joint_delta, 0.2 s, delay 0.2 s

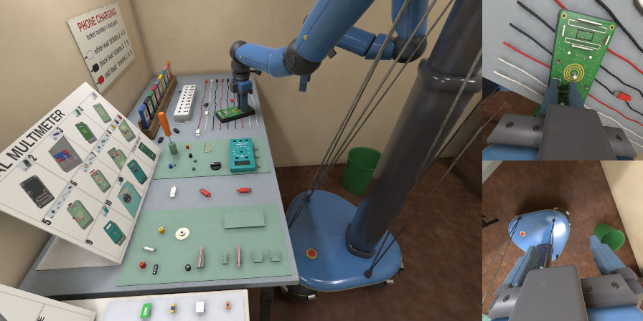R joints 10 -26 131 0 -105 -10, 265 -250 99, 0 -1 -100, 0 -100 1, 94. L joints -37 27 59 0 -86 84, 492 -92 33, 0 -1 -100, 74 -68 0, 19. Torso joints 757. Base. Camera 153 751 509, 30 -70 -65, -93 -36 -4

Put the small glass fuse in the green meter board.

R501504497500497499500 L501506474499520500490 B500500500
